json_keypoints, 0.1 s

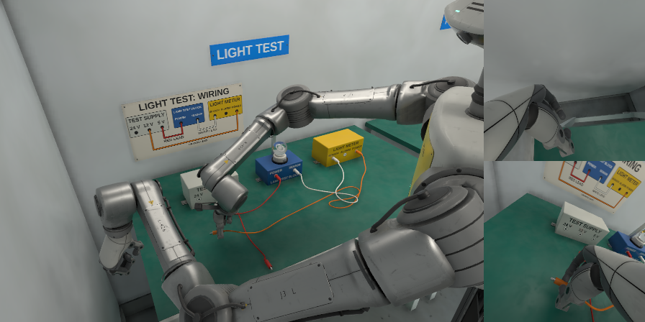R 625 15 47, 3 18 -98, 57 -81 -13, 0, tips 18 41 121, 19 62 122, 7 48 68, -11 47 60. L 745 257 109, -1 -54 -84, -19 -83 53, 9, tips 17 -33 122, 18 -69 124, 7 -47 80, -11 -43 71. Base. Camera 173 632 777, 43 -74 -52, -88 -48 -4
{"right": {"points": [621.2, -6.4, 164.7, 619.1, 23.2, 48.0, 630.5, 7.1, 45.4], "thumb": [18.2, 41.1, 121.5], "index": [19.0, 62.3, 122.5], "middle": [7.0, 48.5, 67.8], "ring": [-11.4, 47.0, 60.2]}, "left": {"points": [746.9, 321.2, 209.9, 742.6, 244.8, 116.4, 748.2, 268.4, 101.3], "thumb": [16.8, -33.1, 122.1], "index": [18.2, -68.9, 124.1], "middle": [6.8, -46.7, 80.1], "ring": [-11.0, -43.1, 71.3]}, "base": [0.0, 0.0, 0.000]}

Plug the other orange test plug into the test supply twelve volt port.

{"right": {"points": [624.7, -22.6, 165.3, 624.6, 12.0, 49.9, 633.3, -5.7, 46.4], "thumb": [20.5, 63.4, 111.0], "index": [23.6, 41.5, 110.1], "middle": [7.0, 47.7, 68.3], "ring": [-11.4, 46.3, 60.5]}, "left": {"points": [746.8, 321.4, 209.8, 742.5, 245.0, 116.3, 748.1, 268.8, 101.0], "thumb": [16.7, -32.9, 122.7], "index": [18.1, -68.5, 124.0], "middle": [6.8, -46.8, 80.3], "ring": [-11.0, -43.4, 71.0]}, "base": [0.1, -0.1, 0.000]}
